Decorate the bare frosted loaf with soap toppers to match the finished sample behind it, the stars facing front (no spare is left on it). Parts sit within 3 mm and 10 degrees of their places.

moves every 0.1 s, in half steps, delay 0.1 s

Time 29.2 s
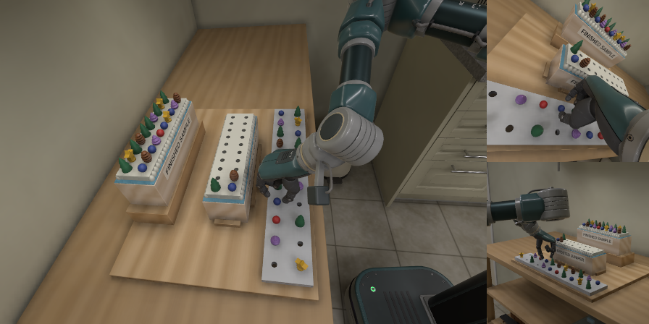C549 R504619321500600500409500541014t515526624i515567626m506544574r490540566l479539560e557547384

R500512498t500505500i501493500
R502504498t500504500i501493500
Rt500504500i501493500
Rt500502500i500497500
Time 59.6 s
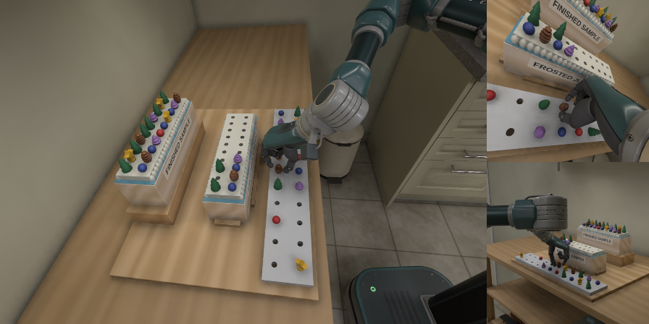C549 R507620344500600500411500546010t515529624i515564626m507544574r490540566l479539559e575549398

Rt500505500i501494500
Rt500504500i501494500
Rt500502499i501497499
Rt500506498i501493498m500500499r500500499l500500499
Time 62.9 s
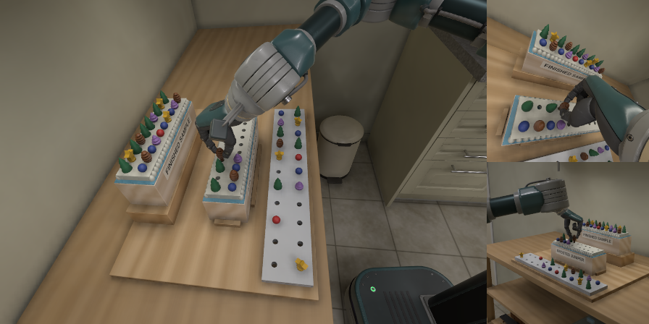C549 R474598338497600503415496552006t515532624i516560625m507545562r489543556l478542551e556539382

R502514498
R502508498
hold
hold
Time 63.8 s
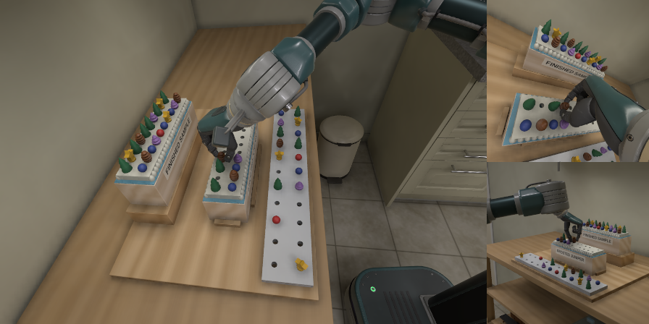C549 R475600338497600503415496552008t515530624i516562626m507545562r489543556l478542551e556540382

R503484496t500497500i500503500
R507468493t500497500i500504500m500500501r500500501e504478499
R516454484500498500500t500498500m500500502r500498503l500499504e506474499
R535456465500496498500m500498507r500498506l500499503
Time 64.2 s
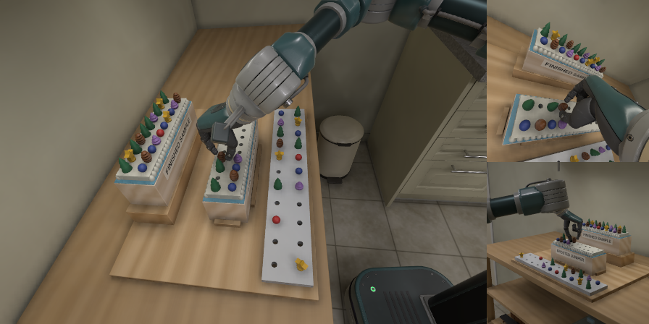C549 R475596338497600503415496552013t515527624i516565626m507545563r490542557l478541551e557537382

R552468445i500501499m499499508r500499504l501498505
R562488432498498500500l501499504
R567508429498496500500m500500505r500500502l500500503
R564526430498496498500l500500502
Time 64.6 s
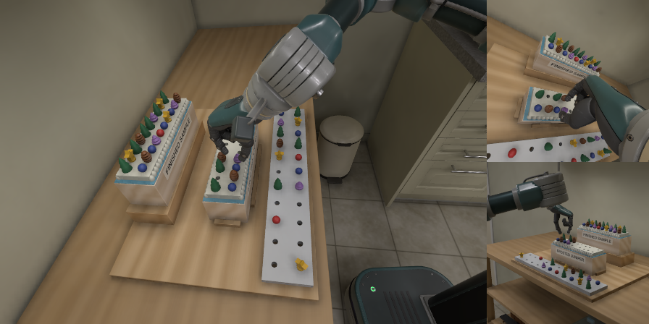C549 R486591326498600502414497550014t515527624i516567625m506544571r490541561l478539557e556534380

R562538436m500500502r500500502
R555554441498498498500m500500501r500500502l501500501
R547564450498496498500r500500502l501500501
R533566464498496498500m500500501r500500502
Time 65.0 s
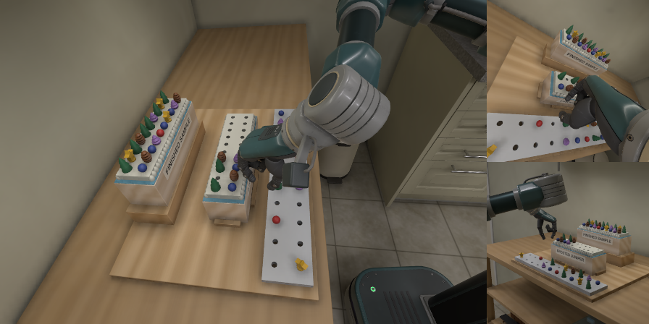C549 R498600313499600501413498549014t515527624i516567625m506543573r490541564l478540559e552537376

R521558479
R510544487498498500500
R505528495
R502512498500498500500
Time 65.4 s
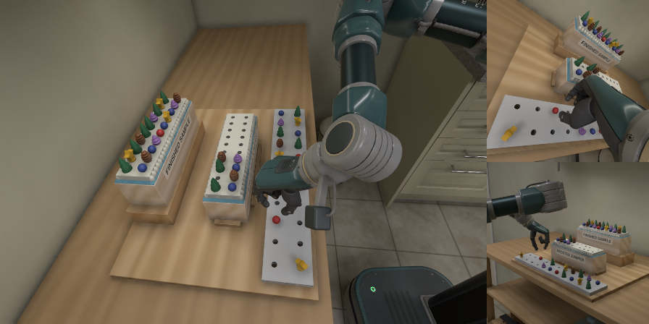C549 R502611309500600500412500547014t515527624i516567625m506543574r490540565l479539559e549542374

hold
R502500498
hold
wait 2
R502514498
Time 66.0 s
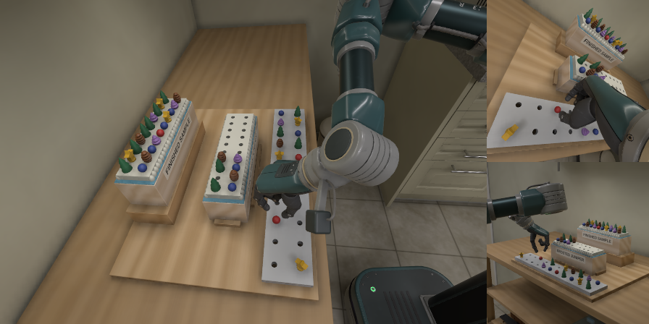C549 R502612309500600500411500546014t515527624i516567625m506543574r490540565l479539559e549543374

R502528498
R502536498
R502534498e495514495
R502522498e497506495
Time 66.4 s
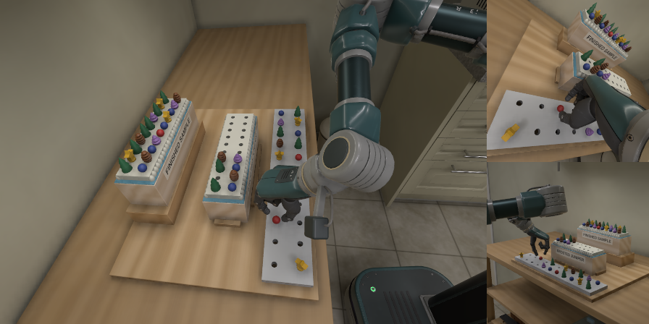C549 R502618309500600500411500546014t515527624i516567625m506543574r490541565l479539559e548546374

R502510498t500502500
R502504498t500504500i500497500
R502502498
R502502498t500504500
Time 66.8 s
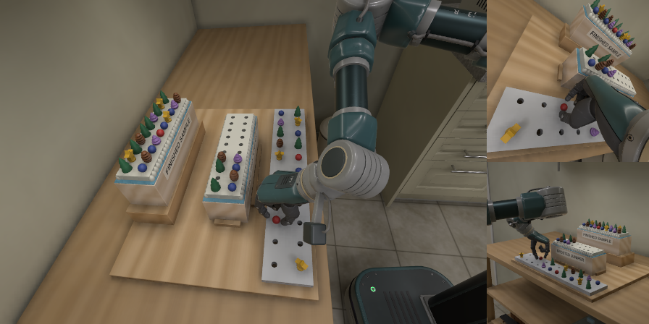C549 R502621309500600500411500546010t515529624i516566625m506543574r490541565l479539559e548546373

Rt500503500i500497500
Rt500503500
Rt500503500i500497500
Rt500499500i500497500
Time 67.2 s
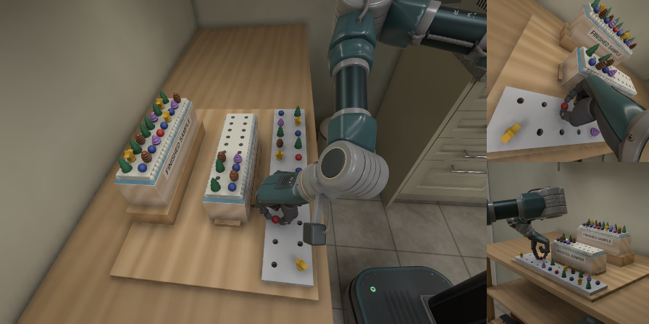C549 R502621309500600500411500546006t515532624i516563625m506543574r490541565l479539559e548546373

R502498498i500497500
R502494498t500503500i500499500
R502488498t500509498i500496499m500500498r500500499l500500499
R502482498t501512497i501492497m500500497r500500497l500500497
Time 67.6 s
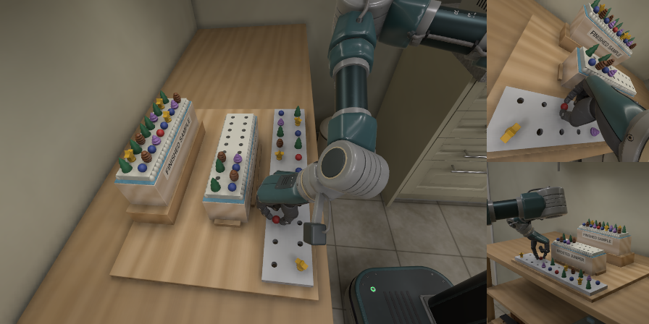C549 R502620309500600500411500546005t515532625i516561625m506543574r490540565l479539559e548546373

R502478498i502490497m500500497l501500497
R500464502500502500500t501510497i502488496m500500497r500500497
R497450510m500500497r500500497l501501498
R488434525500504500500i501490497m500500497l501500498
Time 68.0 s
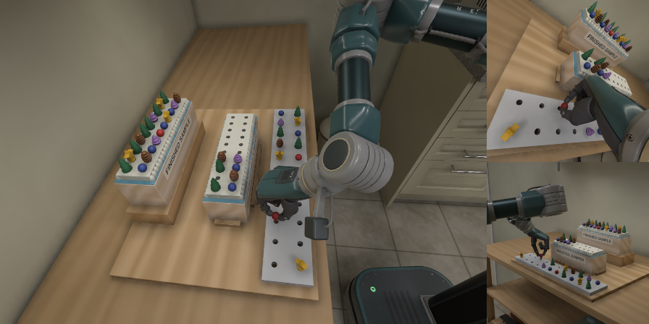C549 R502614310500600500412500547003t515534624i516560625m507544570r490540562l479540556e550542375

R478426541t501511497m500500497r500500497l500500498
R470428556500504500500m500500497l500500498
R467436562m500500497r500501497l500500498
R464444568502504498500
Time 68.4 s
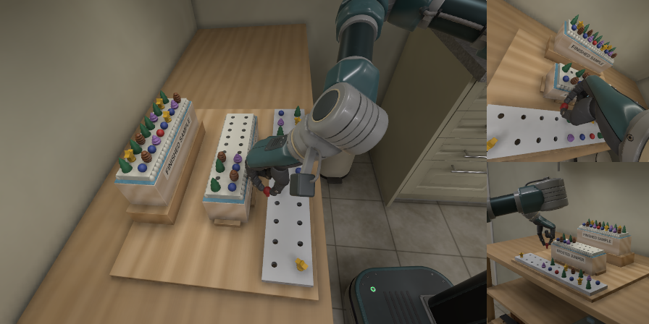C549 R496600320500600500413500549003t515534624i516560625m507544567r490540559l479540554e557537382

R464452572m500500497r500501498l500501498
R461464577500502500500
R461478577500504502500e529500526
R469504560t502510497m500501499r500501499l500501499
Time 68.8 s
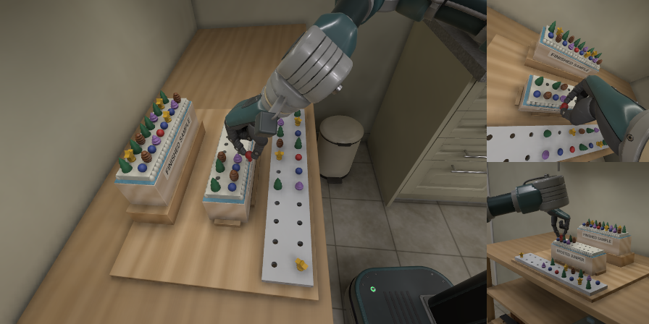C549 R488591336500600500414501551003t515534624i516560625m507544564r490541557l478541552e564536388

R481524538
R492530517502502500500
R497520506
R502510498
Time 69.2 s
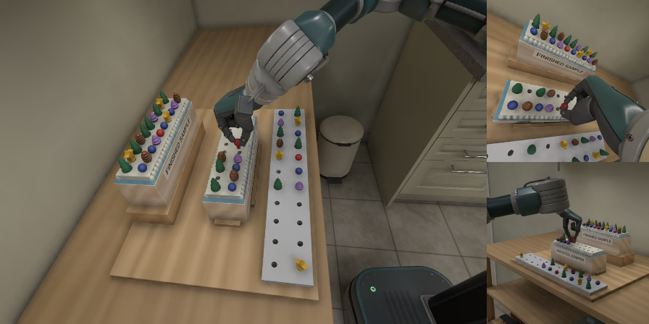C549 R484595344500600500415500552003t515534624i516560625m507545563r490542556l478542551e564538389

hold
hold
hold
R503500494
R503502494
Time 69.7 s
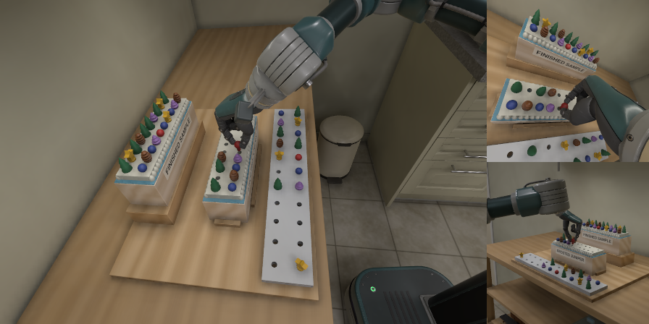C549 R484596344500600501415500552003t515534624i516560625m507545563r490542556l478542551e564539389

R503510494
R503516496
R503518496
R502514498
